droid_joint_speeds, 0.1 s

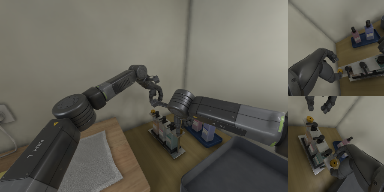R joints 114 0 -96 72 -111 80 -102, 606 86 928, 0 0 -100, 100 -6 0, 42, tips 15 18 124, 24 75 125, 6 75 126, -9 40 66, -21 39 60. L joints 115 31 -91 49 98 -67 -4, 719 243 996, -1 0 -100, -92 39 1, 42, tips 15 -18 124, 23 -75 126, 6 -75 125, -10 -40 66, -21 -39 60. Torso joints 176. Base. Head 25 14. Camera 172 42 1292, 82 41 -40, 42 -90 -7

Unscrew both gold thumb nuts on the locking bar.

[-0.01, 0.00, -0.01, 0.01, -0.01, -0.01, 0.01, 0.56, 0.000, 0.000, 0.000, 0.000, 0.000, 0.000, 0.000, 0.000, 0.000, 0.000, 0.000, 0.000, 0.000, 0.000, 0.000, 0.00, 0.00, 0.00, 0.00, 0.00, 0.00, 0.00, 0.57, 0.000, 0.000, 0.000, 0.000, 0.000, 0.000, 0.000, 0.000, 0.000, 0.000, 0.000, 0.000, 0.000, 0.000, 0.000, 0.000, 0.000, 0.000, 0.00, 0.00, 0.00]
